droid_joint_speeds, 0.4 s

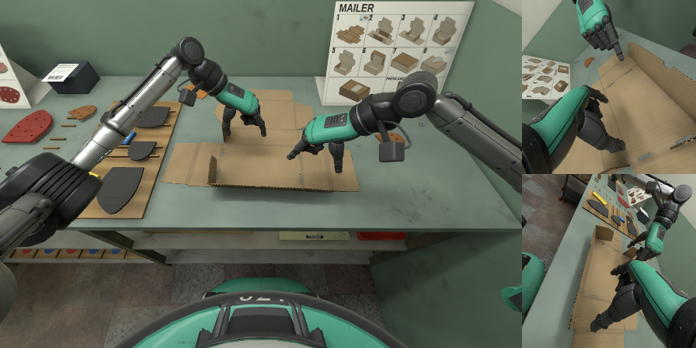R joints 39 57 -37 124 79 -70 -20, 402 -123 106, 1 0 -100, 33 94 0, 71, tips 16 -13 123, 15 103 125, 6 43 74, -10 40 66, -22 39 59. L joints 58 24 -45 81 81 -84 -54, 520 41 85, 0 -2 -100, 6 100 -2, 58, tips 15 3 124, 15 -96 126, 6 -44 74, -10 -40 66, -21 -39 60. Torso joints 258. Base. Head 0 50. Camera 122 -1 479, 55 0 -83, 0 -100 0

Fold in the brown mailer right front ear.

[-0.45, 0.76, 0.33, 0.52, 0.01, 0.38, 0.54, 0.27, 0.000, 0.000, 0.000, 0.000, 0.000, 0.000, 0.000, 0.000, 0.000, 0.000, 0.000, 0.000, 0.000, 0.000, 0.000, -0.29, 0.08, -0.10, 0.32, -0.15, 0.18, 0.12, 0.39, 0.000, 0.000, 0.000, 0.000, 0.000, 0.000, 0.000, 0.000, 0.000, 0.000, 0.000, 0.000, 0.000, 0.000, 0.000, 0.000, 0.000, 0.000, 0.000, 0.00, 0.00]
